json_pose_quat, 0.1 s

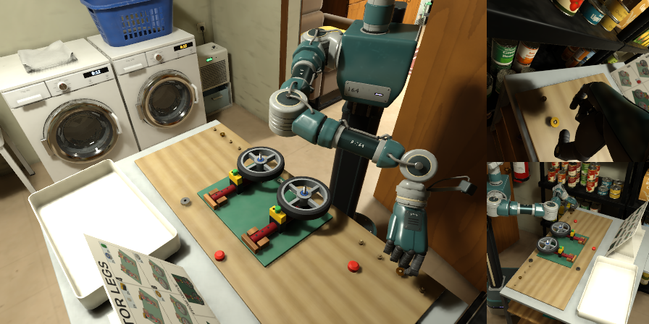R 545 224 60, 0 -1 -100, 98 21 0, 23, tips 17 20 106, 16 73 107, 6 43 74, -10 40 66, -21 39 60. Base. Camera 1060 118 703, -67 -39 -64, -47 88 -5
{"arm": {"position": [0.545, 0.224, 0.060], "rotation": [0.001, 0.627, 0.779, -0.004], "gripper": 0.023, "thumb": [0.017, 0.020, 0.106], "index": [0.016, 0.073, 0.107], "middle": [0.006, 0.043, 0.074], "ring": [-0.010, 0.040, 0.066], "little": [-0.021, 0.039, 0.060]}, "base": [0.000, 0.000, 0.000]}

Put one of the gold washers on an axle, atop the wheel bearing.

{"arm": {"position": [0.547, 0.228, 0.039], "rotation": [0.001, 0.625, 0.781, 0.000], "ring": [-0.010, 0.040, 0.067]}}
